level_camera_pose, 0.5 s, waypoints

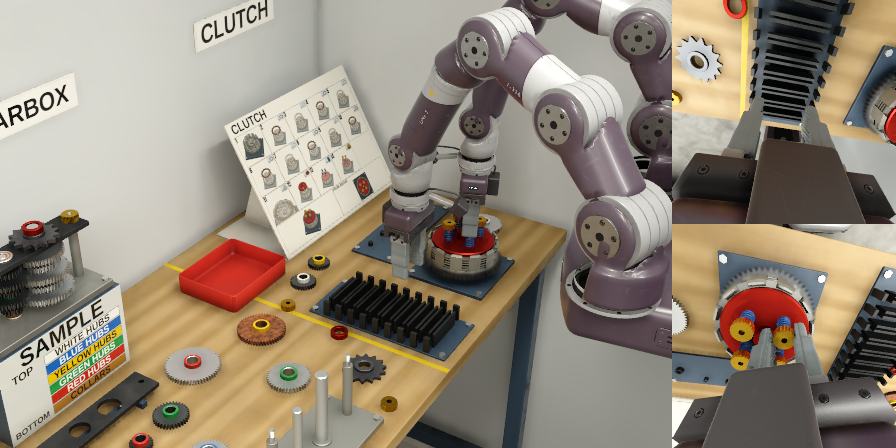R 259 900 1564, -1 100 0, -19 0 -98, 24. L 127 884 1401, 1 100 0, 54 0 84, 45. Base. Camera 1019, 0 50 87, 100 0 0
R565725641499600500481500402024 L532721600501600500554500584045 B500500500

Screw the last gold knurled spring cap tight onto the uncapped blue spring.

R565725641499600499494499400032
